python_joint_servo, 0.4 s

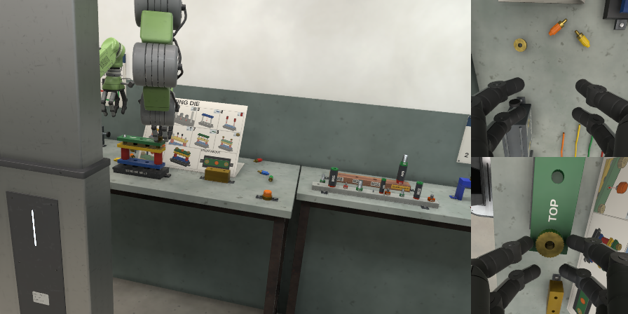R joints -20 -33 64 83 116 152 129, 382 -86 151, 0 0 -100, 99 14 0, 36, tips 18 -25 146, 18 27 146, -18 19 144, -18 -19 144. L joints 0 6 46 64 112 157 111, 546 201 186, 0 0 -100, -100 1 0, 56, tips 18 36 146, 18 -36 146, -18 -36 146, -18 35 146. Torso joints 790. Base. Camera -844 -605 499, 94 18 -30, 22 -97 7
right.servo_j([-0.357, -0.574, 1.122, 1.447, 2.031, 2.650, 2.253])
right.gripper.move(0.036)
right.move_thumb(0.018, -0.025, 0.146)
right.move_index(0.018, 0.027, 0.146)
right.move_middle(-0.018, 0.019, 0.144)
right.move_ring(-0.018, -0.019, 0.144)
left.servo_j([0.008, 0.113, 0.804, 1.113, 1.951, 2.748, 1.930])
left.gripper.move(0.056)
left.move_thumb(0.018, 0.036, 0.146)
left.move_index(0.018, -0.036, 0.146)
left.move_middle(-0.018, -0.036, 0.146)
left.move_ring(-0.018, 0.035, 0.146)
torso.move(0.790)
base.move(0.000, 0.000, 0.000)

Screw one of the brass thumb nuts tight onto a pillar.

right.servo_j([-0.367, -0.603, 1.273, 1.257, 2.157, 2.495, 1.451])
right.move_thumb(0.018, -0.026, 0.146)
right.move_index(0.018, 0.026, 0.146)
right.move_middle(-0.018, 0.026, 0.146)
right.move_ring(-0.018, -0.026, 0.146)
left.servo_j([0.009, 0.127, 0.763, 1.144, 1.941, 2.759, 1.920])
left.move_ring(-0.018, 0.036, 0.146)
torso.move(0.793)
